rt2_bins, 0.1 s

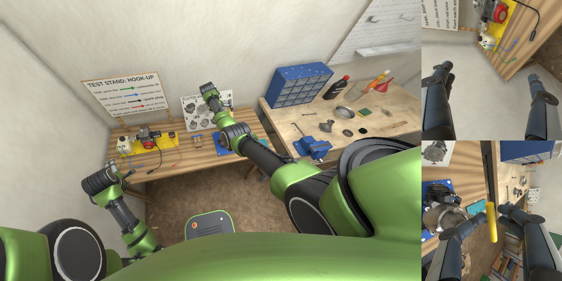R 725 -269 1141, 1 -81 -58, 1 -58 81, 20, tips 0 -19 145, 12 18 146, -12 18 147. L 425 385 1148, 69 33 -65, -58 -28 -76, 126, tips 0 75 145, 12 -74 147, -12 -74 147. Base. Head -12 58. Camera 102 -14 1833, 52 -11 -85, -21 -98 0

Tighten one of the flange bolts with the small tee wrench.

0 128 130 130 128 128 128 212 128 128 128 128 128 128 128 128 128 128 128 128 128 128 128 0 128 128 128 128 128 128 128 128 128 128 128 128 128 128
